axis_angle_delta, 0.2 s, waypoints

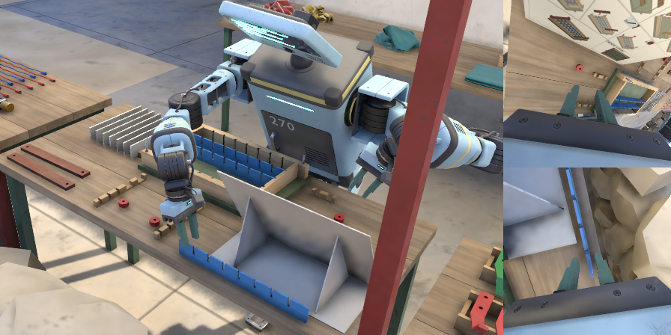R 650 14 52, 0 26 -97, 100 -1 0, 29. L 369 347 208, 0 -43 -90, 19 -88 43, 30. Base. Camera 1519 771 960, -72 -48 -51, -58 81 5

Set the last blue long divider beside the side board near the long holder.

right position: 0.0 0.1 -1.9
left position: 0.0 0.0 0.0
base: 0.0 0.0 0.0
